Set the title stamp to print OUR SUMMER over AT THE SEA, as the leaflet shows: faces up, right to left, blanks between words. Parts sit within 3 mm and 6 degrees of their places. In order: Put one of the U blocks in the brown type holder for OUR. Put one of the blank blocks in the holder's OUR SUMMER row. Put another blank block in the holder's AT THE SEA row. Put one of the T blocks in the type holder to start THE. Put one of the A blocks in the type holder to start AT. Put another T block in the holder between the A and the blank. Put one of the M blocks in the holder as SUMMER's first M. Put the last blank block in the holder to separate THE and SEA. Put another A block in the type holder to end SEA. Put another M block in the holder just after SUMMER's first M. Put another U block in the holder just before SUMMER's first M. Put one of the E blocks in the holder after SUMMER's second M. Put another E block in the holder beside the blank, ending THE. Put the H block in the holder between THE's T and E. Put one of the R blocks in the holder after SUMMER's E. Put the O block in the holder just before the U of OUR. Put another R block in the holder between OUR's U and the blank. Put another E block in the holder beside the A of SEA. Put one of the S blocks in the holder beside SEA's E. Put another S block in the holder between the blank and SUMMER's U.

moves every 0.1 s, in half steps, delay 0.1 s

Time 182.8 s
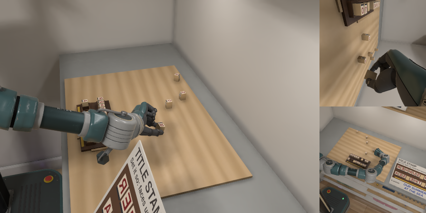C535 R500635416573558535459498591008t515531624i515563626m506545563r490542556l478542551e406570363

R499550502499498497500
R497558501
R497550501
R496530503
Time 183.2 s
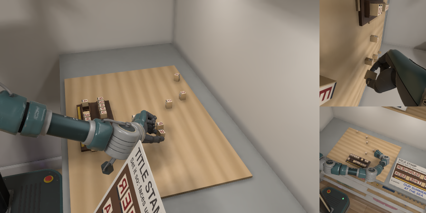C535 R501644416574557536457499590008t515531624i515563626m506545563r490542556l478542551e408574365

R496510503
hold
hold
R497500501
R497504501
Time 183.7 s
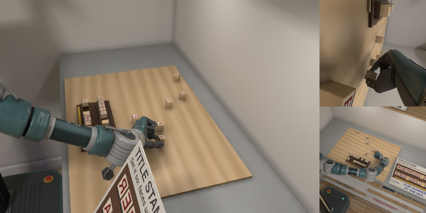C535 R501648416574557536457500590008t515531624i515563626m506545563r490542556l478542551e409576366

R497508501
R497510501498500499500
R497510501
R497498501500500500500
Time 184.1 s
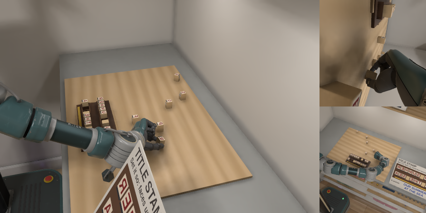C535 R501649416574557535457500590008t514531624i515563625m506545563r490542556l478542551e410576367

hold
R500496504
R498496504
hold
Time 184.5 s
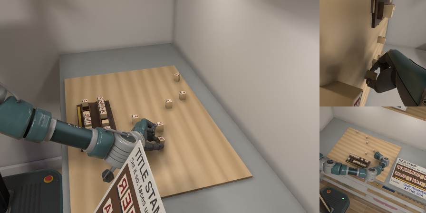C535 R501649416574557535457500590008t514531624i515563626m506545563r490542556l478542551e410576367

hold
Rt502510497i501489497r500501500
Rt501503499i501496499
Rt500499500i500501500r500499500
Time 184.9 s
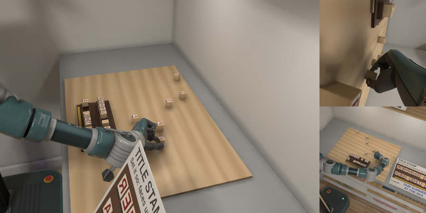C535 R501649416574557535457500590008t515531624i515563626m506545563r490543556l478542551e410576367

Rr500499500
Rt500499500i500502500
Rt500498500i500502500
Rt500496500i500504500
